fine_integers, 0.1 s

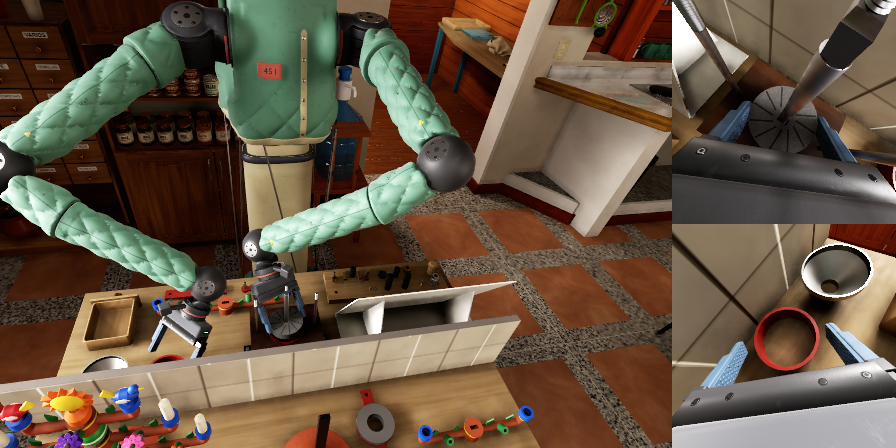R 674 -347 72, 50 -50 -71, -71 -70 0, 110. L 631 -57 114, 62 25 -74, 37 -93 0, 87. Base. Camera 1236 -127 975, -73 21 -65, 21 97 9
67416,-34650,7205,24531,-10236,10151,11000,63115,-5749,11414,-27581,-5326,-10595,8720,0,0,0

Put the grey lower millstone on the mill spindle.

67413,-34636,7216,24530,-10237,10153,11000,63049,-5755,10975,-27590,-5324,-10604,7565,-3,10,1
